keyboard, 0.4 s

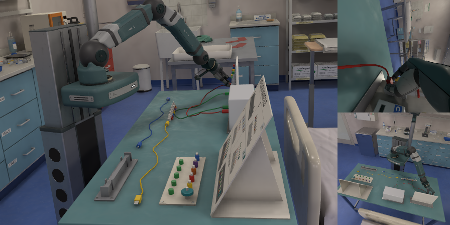R 269 487 2031, 65 76 -9, 18 -3 98, 4, tips 18 35 124, 16 63 127, 7 45 63. Base. Camera 554, -2 29 96, 100 8 0

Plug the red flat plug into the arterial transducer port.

> a25 r50 s30 i2 e3 j2 z14 thumb -3 -10 1 index -1 6 0 middle -1 -1 9 B 0 0 0.1
